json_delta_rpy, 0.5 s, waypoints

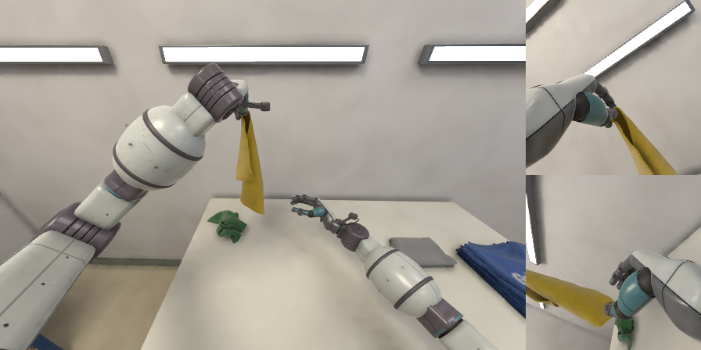R 774 -144 1026, 11 99 9, 99 -11 0, 42, tips 21 27 153, 30 89 155, 6 89 155. L 793 70 1404, 68 -1 -74, -74 0 -68, 0, tips 27 -70 148, 29 -87 154, 6 -53 150. Base. Head 0 30. Camera 172 0 1525, 87 0 -50, 0 -100 0

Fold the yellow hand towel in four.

{"right": {"position": {"x": -0.3, "y": -0.1, "z": -0.3}, "thumb": {"thumb_x": -0.1, "thumb_y": 0.1, "thumb_z": 0.0}, "middle": {"middle_x": 0.0, "middle_y": -0.6, "middle_z": 0.0}}, "left": {"position": {"x": 0.1, "y": -0.7, "z": 0.0}, "rotation": {"roll": -7.4, "pitch": -3.0, "yaw": 12.0}, "thumb": {"thumb_x": -1.4, "thumb_y": -19.1, "thumb_z": -10.9}, "index": {"index_x": 0.4, "index_y": 17.8, "index_z": -4.8}, "middle": {"middle_x": 1.4, "middle_y": 3.9, "middle_z": -2.3}}, "base": {"forward": 0.1, "left": -0.2, "turn_left": 0.0}, "head": {"pan": 0.0, "tilt": 0.1}}
